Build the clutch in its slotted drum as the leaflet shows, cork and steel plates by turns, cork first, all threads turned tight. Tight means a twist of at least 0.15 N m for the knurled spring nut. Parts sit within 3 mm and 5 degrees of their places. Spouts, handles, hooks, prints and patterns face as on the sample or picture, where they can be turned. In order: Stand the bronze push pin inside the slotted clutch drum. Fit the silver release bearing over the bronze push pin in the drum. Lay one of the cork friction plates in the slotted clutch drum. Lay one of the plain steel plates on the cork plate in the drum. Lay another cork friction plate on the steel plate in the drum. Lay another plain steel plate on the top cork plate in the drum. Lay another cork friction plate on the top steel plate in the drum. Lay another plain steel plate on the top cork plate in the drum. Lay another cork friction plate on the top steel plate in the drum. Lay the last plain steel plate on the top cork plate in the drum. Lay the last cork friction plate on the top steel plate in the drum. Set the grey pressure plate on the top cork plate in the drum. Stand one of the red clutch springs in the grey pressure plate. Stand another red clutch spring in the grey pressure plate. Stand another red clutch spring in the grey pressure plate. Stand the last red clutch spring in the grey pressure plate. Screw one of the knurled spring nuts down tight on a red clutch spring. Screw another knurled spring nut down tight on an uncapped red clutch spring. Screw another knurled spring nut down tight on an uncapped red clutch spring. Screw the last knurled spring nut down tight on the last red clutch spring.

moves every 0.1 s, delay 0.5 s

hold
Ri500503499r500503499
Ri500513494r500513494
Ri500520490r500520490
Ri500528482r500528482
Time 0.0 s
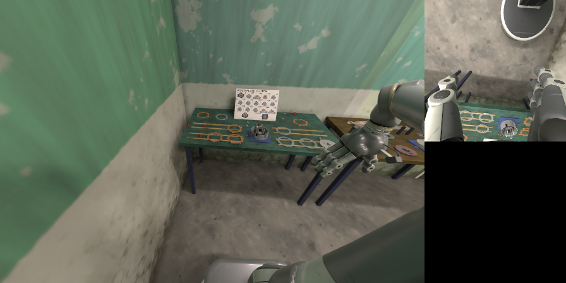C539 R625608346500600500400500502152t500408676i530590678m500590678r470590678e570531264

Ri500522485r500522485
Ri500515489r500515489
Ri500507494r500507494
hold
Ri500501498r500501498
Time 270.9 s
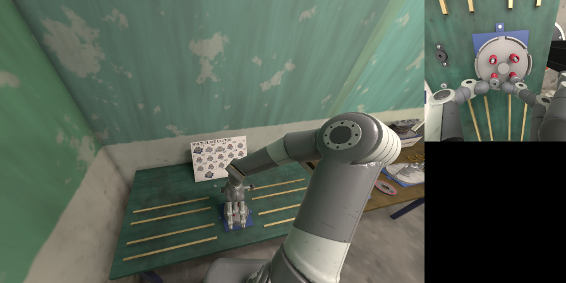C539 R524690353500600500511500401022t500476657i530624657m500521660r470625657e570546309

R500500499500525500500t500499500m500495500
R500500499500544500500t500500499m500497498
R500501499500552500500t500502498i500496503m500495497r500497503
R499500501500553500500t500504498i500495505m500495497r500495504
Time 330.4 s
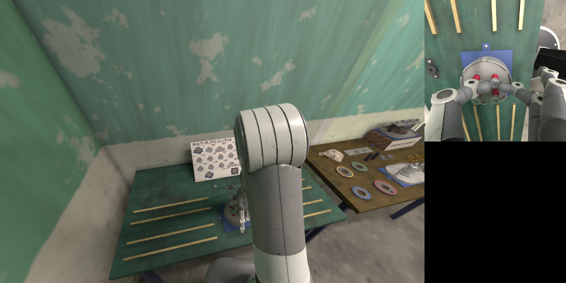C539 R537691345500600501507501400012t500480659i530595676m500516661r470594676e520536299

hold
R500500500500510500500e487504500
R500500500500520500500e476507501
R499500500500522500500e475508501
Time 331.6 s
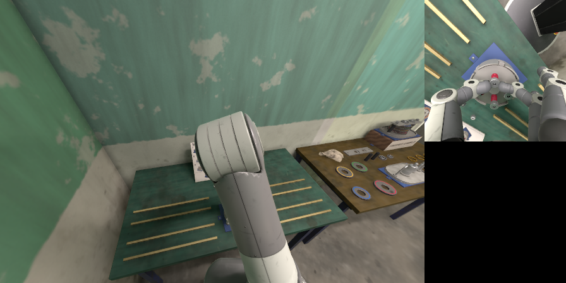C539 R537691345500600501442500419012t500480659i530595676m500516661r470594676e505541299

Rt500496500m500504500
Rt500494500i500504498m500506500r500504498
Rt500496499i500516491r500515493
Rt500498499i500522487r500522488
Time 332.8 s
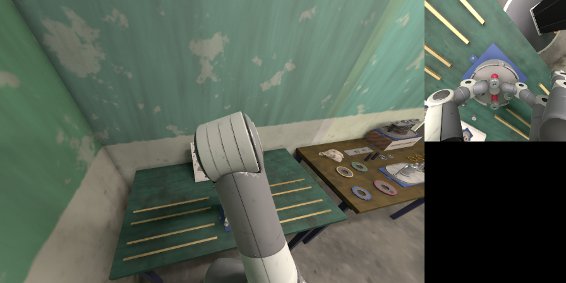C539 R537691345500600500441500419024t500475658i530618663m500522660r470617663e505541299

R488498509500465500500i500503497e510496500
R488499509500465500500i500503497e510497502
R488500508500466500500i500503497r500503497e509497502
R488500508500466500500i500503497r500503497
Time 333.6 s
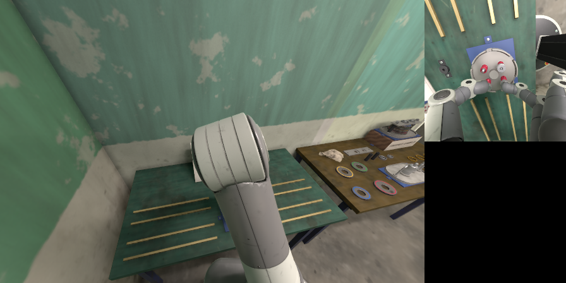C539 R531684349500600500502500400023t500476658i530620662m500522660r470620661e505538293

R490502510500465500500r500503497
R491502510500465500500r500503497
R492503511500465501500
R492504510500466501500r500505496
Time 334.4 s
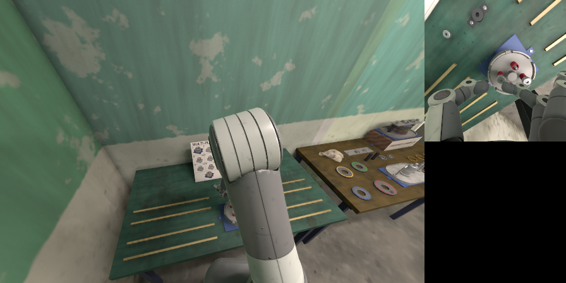C539 R521685357500600500589499454023t500476658i530624657m500522660r470616664e511538297

R494505513500466500500
R494505512500465500500
R494505512501465501500
R495505513501466501500
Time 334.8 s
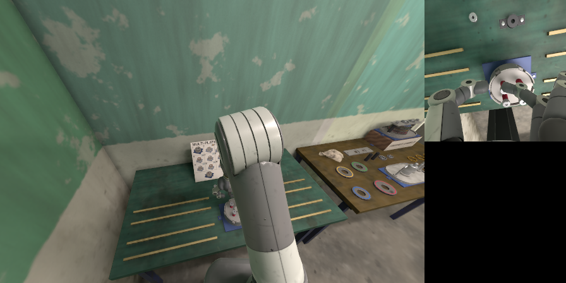C539 R517687362500600500600500506023t500476658i530625657m500522660r470620661e513540302

R495505513500465500500
R494506512500465500500
R494506512500465500500
R495505513500466500500
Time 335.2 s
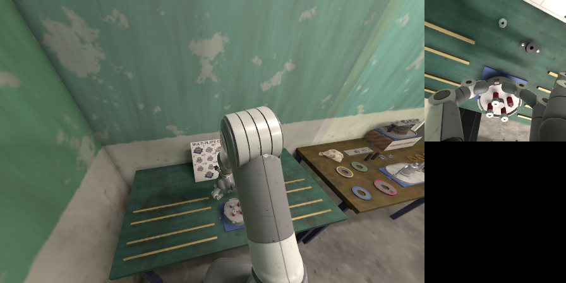C539 R515689367500600499582500557023t500476658i530625657m500522660r470624657e516542308

R495505512500466500500
R494505512500465501500
R494505513500465501500
R495506512500466500500
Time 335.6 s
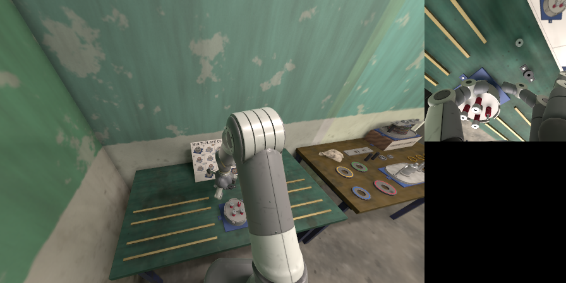C539 R512692373500600500542500591023t500476658i530625657m500522660r470625657e519545313

R494506512501466500500
R494505512501465500500
R495505513500465500500
R495506513500466500500
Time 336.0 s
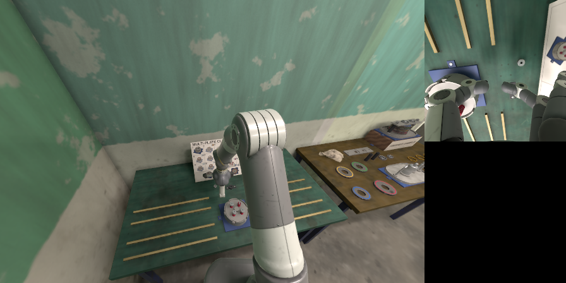C539 R510694379500600499489501599023t500476658i530625657m500522660r470625657e523548319

R494506513500466501500
R494505512500465501500
R495505513500465500500
R495505512500467500500
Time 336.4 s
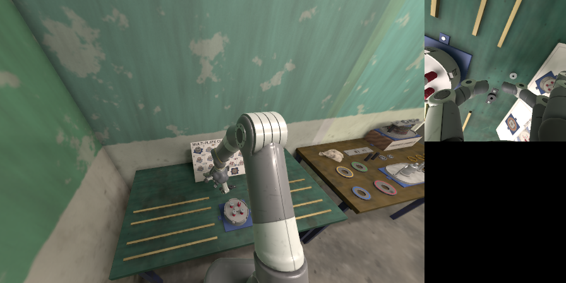C539 R507697384500600500440500580023t500476658i530625657m500522660r470625657e527552324

R495505510500470500500
R496504509501475500500
R497503507501480500500
R497501505500487500500
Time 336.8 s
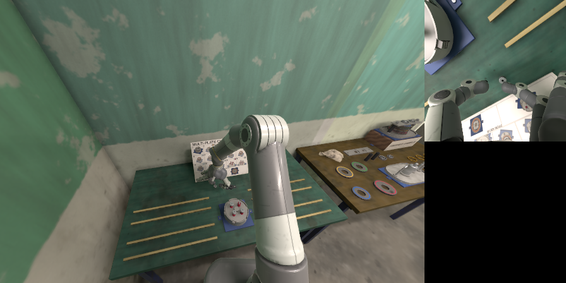C539 R504699390500600500407500538023t500476658i530625657m500522660r470625657e531557329

R498501503500493500500
R500501501500497500500
R500500500
hold
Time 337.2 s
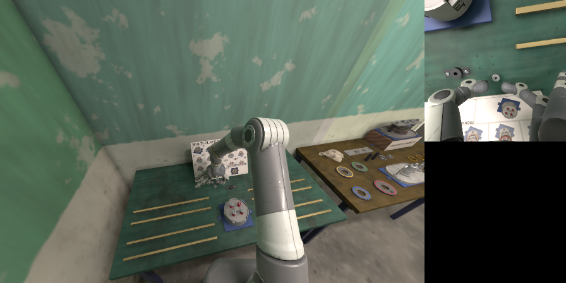C539 R502701394500600500400500493023t500476658i530625657m500522660r470625657e534561334

hold
hold
hold
hold
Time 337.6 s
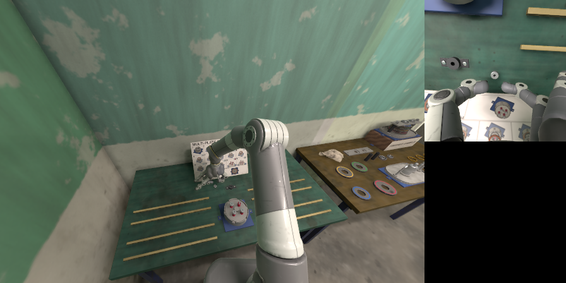C539 R502702396501600500402500479023t500476658i530625657m500522660r470625657e535563335

R500507500t500496500m500504500
R500514500
R500520500t500496500
R500522500
R500518500
R500513500
R500508500
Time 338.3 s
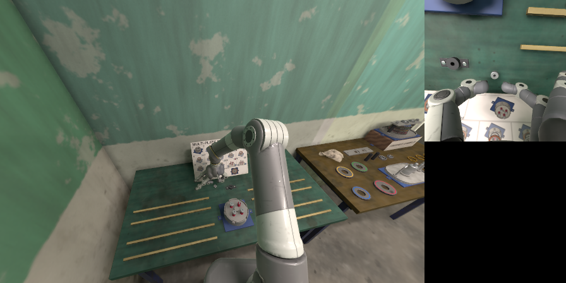C539 R501703396500600500402500479024t500475658i530625657m500523660r470625657e535564335

R500506499
R500503500
hold
hold
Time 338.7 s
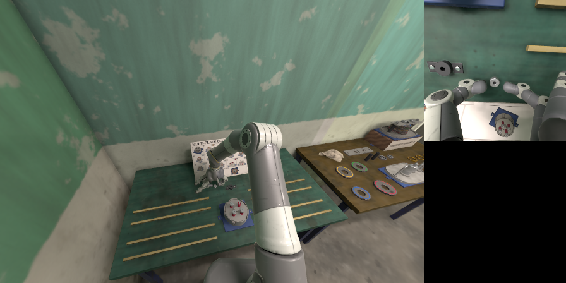C539 R501712396501600500402500479031t500472658i530625657m500526660r470625657e534569339

Rt500507500m500495500
hold
hold
Rm500496500
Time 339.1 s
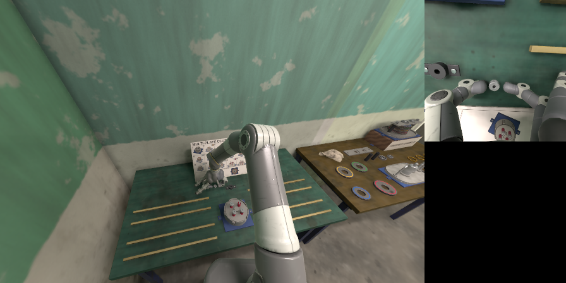C539 R501714396500600500402500479031t500472658i530625657m500526660r470625657e533570340

Rt500502500m500496500
Rt500497500m500496500
Rt500501499i500499500m500495498r500499501
Rt500509494i500496503m500484491r500495504
Rt500517490i500493506m500476484r500493506
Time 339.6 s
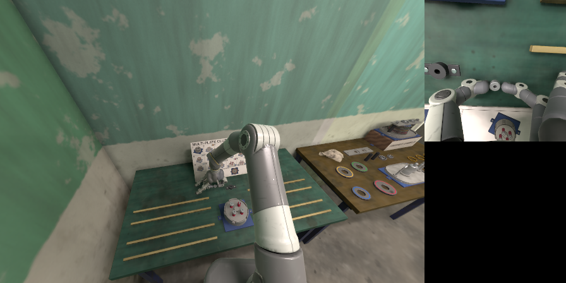C539 R501714396501600500402500479020t500478658i530625657m500521660r470625657e533570340

Rt500518490i500492506m500475484r500493506
Rt500518491i500492506m500473484r500492506
Ri500492506r500492506
R501499500500499500500i500492506m500472483r500492506
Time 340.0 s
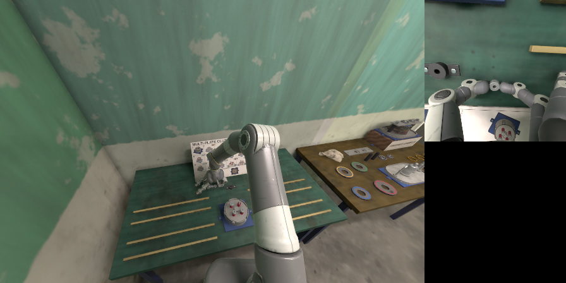C539 R501714396501600500402500479018t500477658i530623658m500518659r470624657e533570340

R501495499i500492506m500472482r500492506
R504487496500498499500i500492505r500492505
R507479492501496499500i500492505r500492505
R512471486501492499500i500492505r500492505
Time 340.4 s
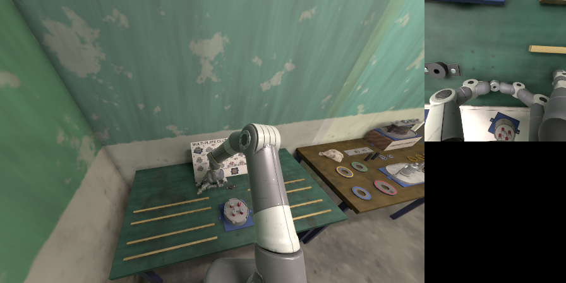C539 R501714396500600500402500479014t500480656i530618663m500517659r470618662e534570340

R518466478500488500500i500492505r500492505
R522465473499485500500i500492505r500492504
R524466471499484500500
R525472469499483500500
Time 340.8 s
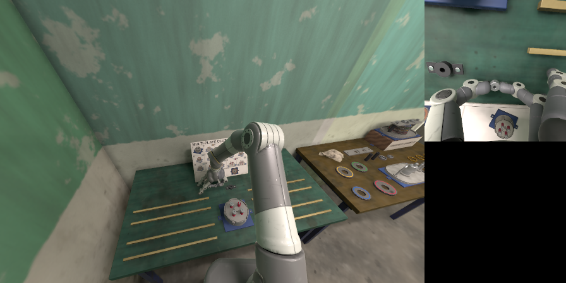C539 R502710395499600500403499476014t500480657i530609669m500517659r470609669e535568338

R526479468499482500500i500499500r500496502
R527487468499482499500
R526493468499483499500
R525498469499483500500i500498500m500472481
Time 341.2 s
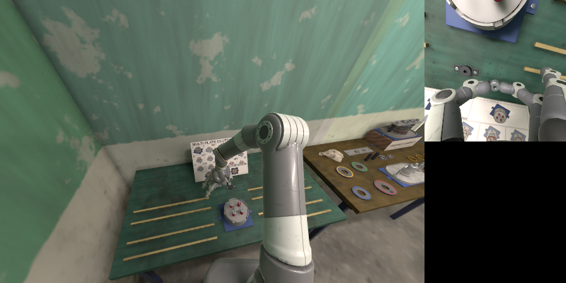C539 R510696385500600501409500458014t500480657i530600674m500517659r470600674e542555328

R524502471499484500500
R521504475500486500500i500497501
R516504480500489500500
R512503486499492500500
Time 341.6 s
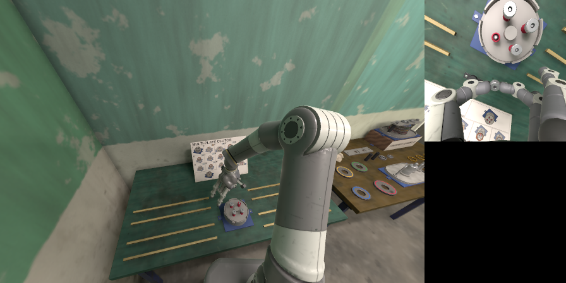C539 R522687371500600501424501435014t500480657i530598675m500517659r470596676e550544315

R508503491499495500500
R504502495
hold
hold
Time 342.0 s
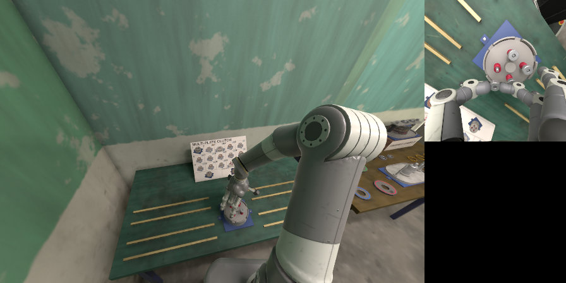C539 R532688359500600501441501419014t500480657i530595676m500517659r470595676e555540306

hold
hold
hold
hold
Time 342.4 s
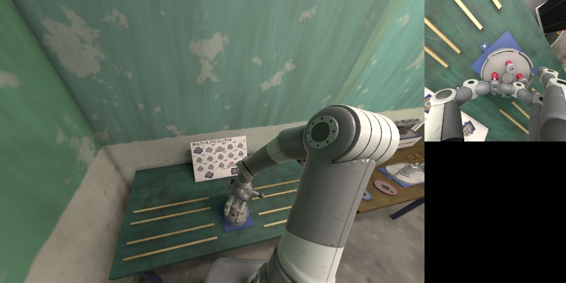C539 R535689356500600500446500416014t500480657i530594676m500517659r470595677e557539304

hold
R500501500500500501500
R501502501501500503500
R501502501501500504500
R501502500500500503500
R500502500500499502500
R500502500501500502500
R500503500
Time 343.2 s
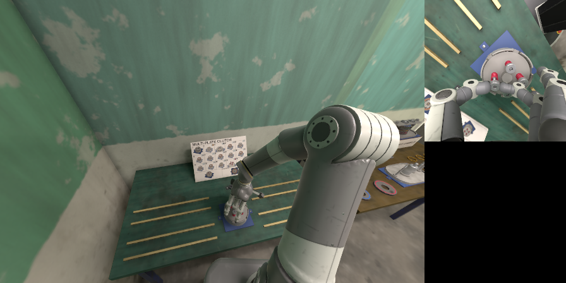C539 R535690356499600500446500416014t500480657i530594676m500517659r470595677e558539304

R500504500
R500504501
R500504500
hold
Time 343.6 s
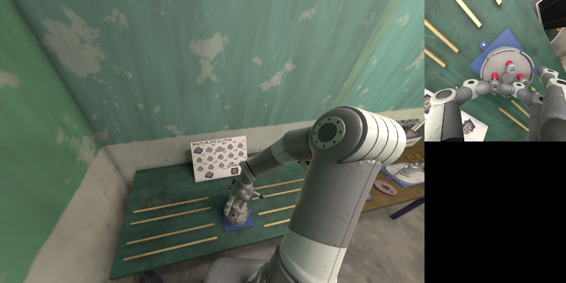C539 R535691356495600501446498416014t500480657i530594676m500517659r470595677e561540304

hold
R500500500
hold
R500500500500501499500t500516492m500473482r500499500
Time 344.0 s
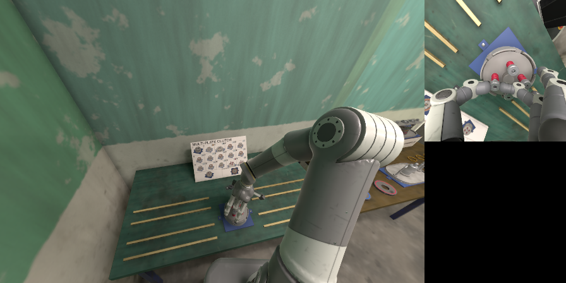C539 R535692356494600501446498416014t500480657i530594676m500517659r470595677e562541305

R500499499499507497500t500512494i500498501m500478486r500498500
R500499499498514494500t500509496m500483490r500498501
R500498499498518496500t500506497m500487493r500499500
R500496499500519498500t500505498i500501500m500489494
R500495499500518499500t500504498i500501500m500491495r500501500
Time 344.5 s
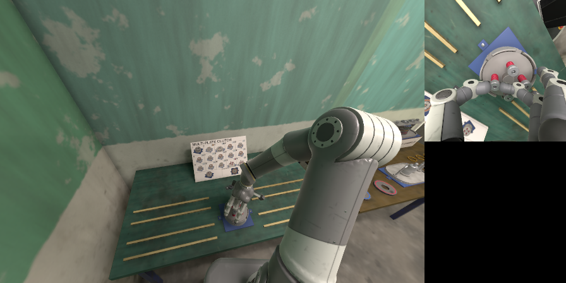C539 R535693356494600501446498416013t500480657i530594676m500517659r470595677e562541306

R500494500500520500500t500504498m500492495
R500496500500533500500m500494496
R500499500500546500500m500495497
R500499501500551500500t500503499
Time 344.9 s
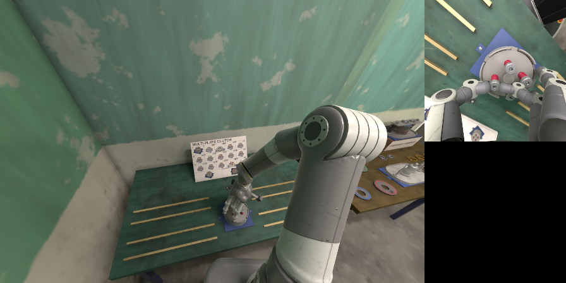C539 R535692356500600500429500430014t500479658i530593677m500517659r470593677e555540306

R500499501500552500500t500504499m500494498r500500499
R500500501500552500500
R500500501500552500500
R501500501500551500500r500501500
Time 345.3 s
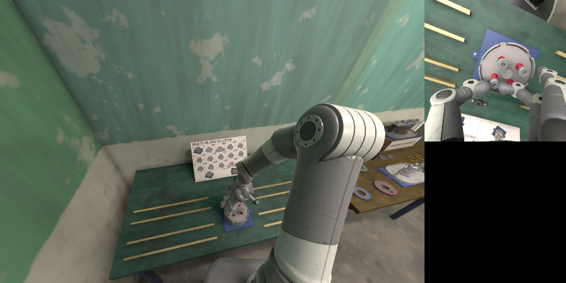C539 R535691356500600500410500457013t500480658i530594677m500516659r470594677e552539305

R501500500500551500500
R501500500500552500500
R501500500500552500500
R501500500500552499500
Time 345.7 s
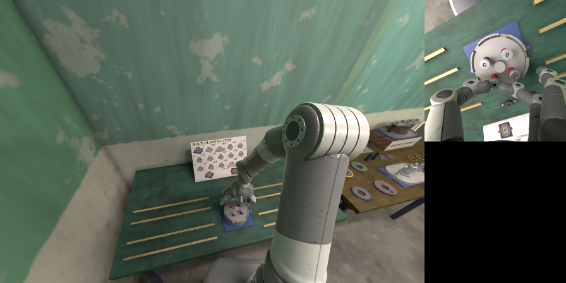C539 R535691356500600500406500534013t500480658i530594677m500516659r470593677e546538305

R501500500500552499500
R501500500500551500500
R501500500500551500500
R501500500500552500500
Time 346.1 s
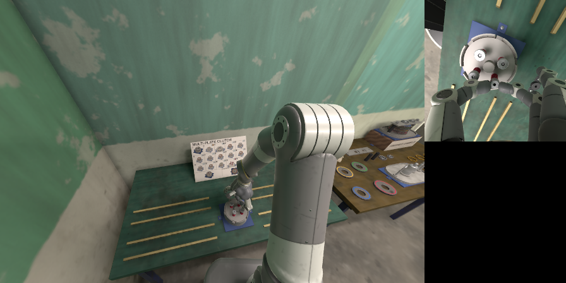C539 R535691357500600500468500595013t500480658i530594677m500516660r470595676e538537305

R501500499500552500500
R501500499500552500500
R501500499500552499500
R500500499500551499500
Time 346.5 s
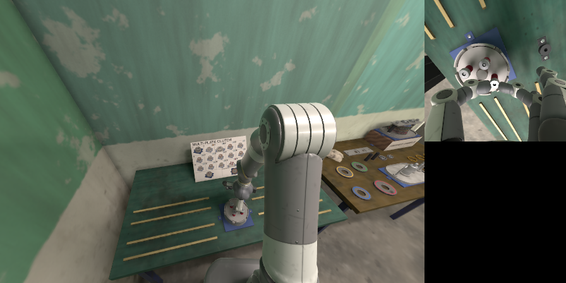C539 R535691357500600500545500589013t500480658i530594677m500516660r470595676e531538305

R500500499500551499500
R500500499500552500500
R500500499500548500500
R500500500500529500500
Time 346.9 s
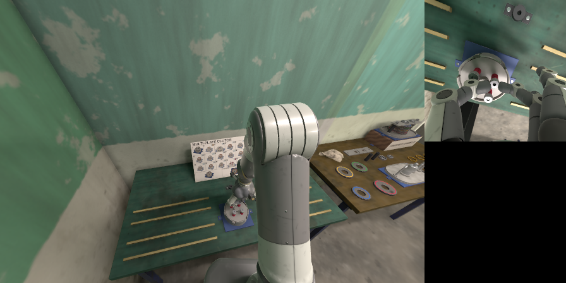C539 R535691356499600500592501539013t500480658i530594677m500516660r470595676e527538305

R500500500500510499500
hold
hold
R500499500t500503498m500496498
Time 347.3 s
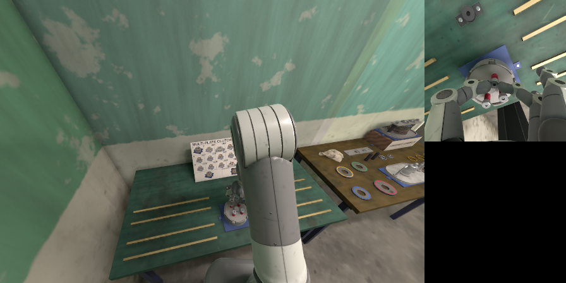C539 R535691356500600500592500461012t500480658i530594677m500516660r470595676e519539304

R501498500500499501500t500501499m500499499
R501498500500498501500t500499500m500501500
R500499500500493500500t500497500m500502500
R500500500500474500500t500496500m500504500
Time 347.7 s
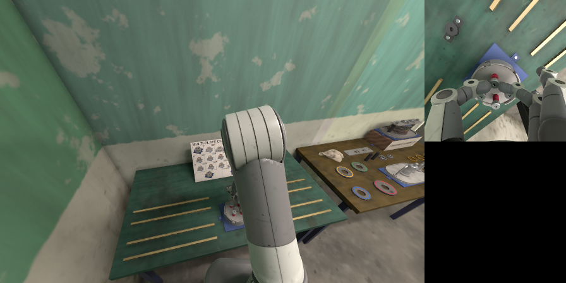C539 R535691356500600500579500438012t500480658i530594677m500516660r470595676e515540304

R500500500500455500500t500497500i500510495m500505500r500510495
R501500501500447500500i500517491r500517491
R500499501500446500500i500523486r500520488
R500500500500446500500i500519487r500516489
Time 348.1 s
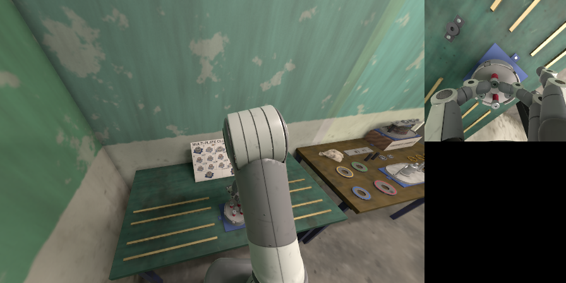C539 R535690356500600500580500440013t500479658i530594677m500515660r470595676e516540304

R500500500500446500500i500513490r500514490
R500500501500446501500i500508493r500510492
R499500501500446501500i500505496
R499500500500447500500i500503497r500503497
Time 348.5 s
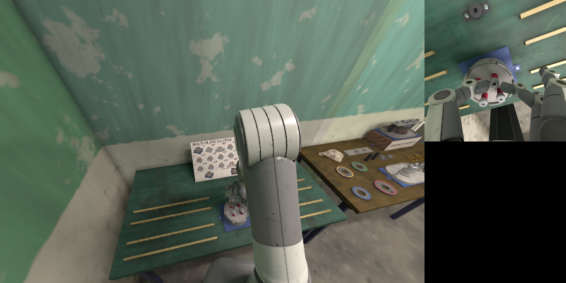C539 R535690356500600500600500493020t500476658i530602673m500520660r470603673e522539304

R499499500500447500500
R500500500499446500500
R500500500500446500500i500504496
R500500500500447500500i500505496
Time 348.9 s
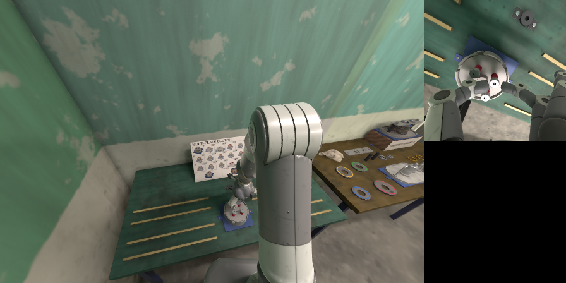C539 R535690357500600500565500576022t500476658i530622659m500521660r470622659e531537304

R499500499500447500500
R499500499500446500500i500504496
R500500499500446500500
R500500499499446500500i500501499
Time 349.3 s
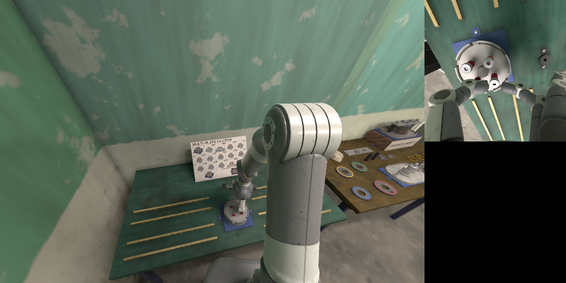C539 R535690357500600500498500600022t500476658i530620661m500521660r470624657e536537305

R500500499499446500500
R500500500500447500500
R500500500500447501500
R500500499500446501500
